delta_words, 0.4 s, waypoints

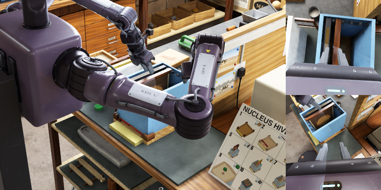R 185 779 1347, -12 76 64, 98 0 19, 35. L 40 895 1627, 36 88 31, 66 -1 -75, 24. Base. Camera 1148, 1 53 85, 100 -2 0

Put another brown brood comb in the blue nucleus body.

R right 0 tipaway 0 L left 48 up 23 away 61 tipaway 0 B500500500
